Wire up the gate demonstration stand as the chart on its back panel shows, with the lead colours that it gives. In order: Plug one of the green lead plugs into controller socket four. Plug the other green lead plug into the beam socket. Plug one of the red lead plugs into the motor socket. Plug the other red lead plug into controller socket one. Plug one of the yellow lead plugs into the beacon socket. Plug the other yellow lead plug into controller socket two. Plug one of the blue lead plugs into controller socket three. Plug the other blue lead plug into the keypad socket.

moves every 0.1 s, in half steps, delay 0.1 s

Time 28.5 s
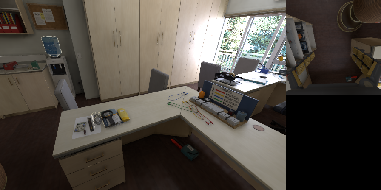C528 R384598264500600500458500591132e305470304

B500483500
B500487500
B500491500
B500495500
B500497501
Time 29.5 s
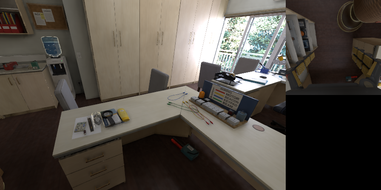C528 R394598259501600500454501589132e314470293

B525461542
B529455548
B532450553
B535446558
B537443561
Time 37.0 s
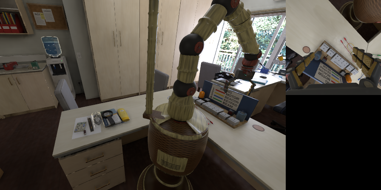C528 R677598449500600500406500533132e594469419

B515490500
B512492500
B509494500
B506496500
hold
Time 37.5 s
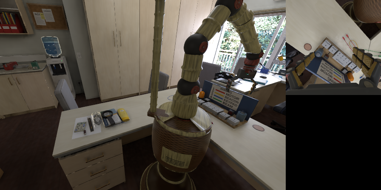C528 R683598453500600500406500533132e601469424

hold
hold
R479506514499494502460
R460516533499488504460
R436528555499480504460
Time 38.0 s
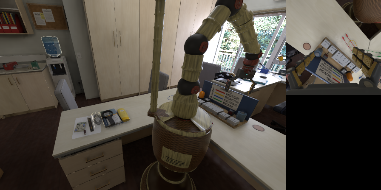C528 R681599455499600500405499531132e602470425

R422534567499472504500
R409540574498466506460
R406540577498464506460
R405542579501462504460
R405542579501460504460
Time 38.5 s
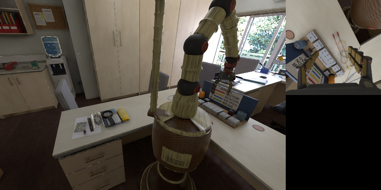C528 R660609474496600496400496504102e599471432

R405542579501460503460
R405544581501460503460
R405542581504458501460
R405542581504458501460
R405542579506458502500
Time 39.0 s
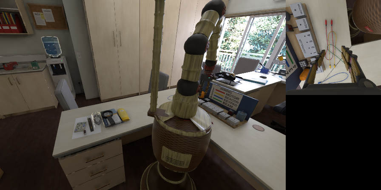C528 R636621496497600494405496468056e595474443

R407542579506458502500
R407544579506460502500
R407544581506460500500
R407542581508462501500
R407542581510462501500
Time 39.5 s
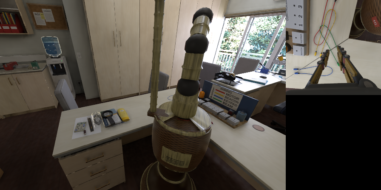C528 R612633517500600496423498436030e590480459

R409544580510464501500
R409548580508466501500
R412554577508470501500
R421564569506474502500
R450580545501482503500
